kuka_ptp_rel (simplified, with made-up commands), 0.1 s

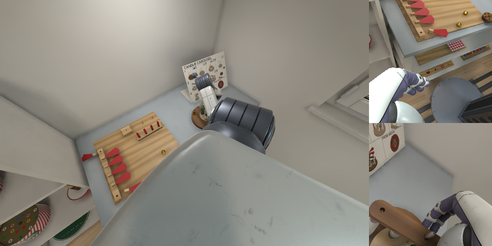R joints -5 20 48 108 -17 -103 63, 250 -648 947, 1 -1 -100, -42 -91 0, 24, tips 14 27 125, 23 65 126, 6 65 125, -10 43 56, -22 42 51. L joints -57 39 48 133 95 -92 -11, 151 333 1006, -57 -37 -74, -79 49 37, 96, tips 15 12 123, 21 -106 124, 4 -106 125, -13 -107 122, -28 -104 102. Torso joints 821. Base. Head -58 55. Camera 88 -61 1521, 30 -49 -82, -85 -53 0

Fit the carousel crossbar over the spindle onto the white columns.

R: PTP_REL {A1 -0.04, A2 -0.08, A3 0.00, A4 -0.06, A5 -0.02, A6 0.14, A7 0.05}
R: GRIP(8.8)
